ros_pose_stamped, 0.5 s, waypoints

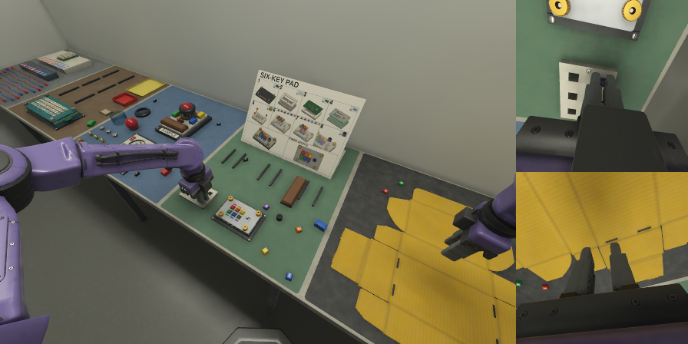R 333 -440 153, 0 0 -100, -77 64 0, 24. L 537 196 36, 0 0 -100, -86 50 0, 7. Base. Camera 129 1 638, 66 1 -75, 2 -100 0
right_pose: {position: {x: 0.3332, y: -0.4399, z: 0.1529}, orientation: {x: -0.423, y: 0.906, z: 0.000, w: 0.002}}
right_gripper: {position: 0.0241}
left_pose: {position: {x: 0.5374, y: 0.1964, z: 0.0364}, orientation: {x: -0.498, y: 0.867, z: -0.002, w: 0.001}}
left_gripper: {position: 0.0075}
base: {forward: 0.0000, left: 0.0000, turn_left: 0.000}

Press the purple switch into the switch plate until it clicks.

right_pose: {position: {x: 0.3332, y: -0.4399, z: 0.1528}, orientation: {x: -0.423, y: 0.906, z: 0.000, w: 0.002}}
left_pose: {position: {x: 0.5370, y: 0.1960, z: 0.0297}, orientation: {x: -0.498, y: 0.867, z: -0.003, w: 0.002}}
left_gripper: {position: 0.0005}
base: {forward: -0.0001, left: 0.0000, turn_left: 0.000}
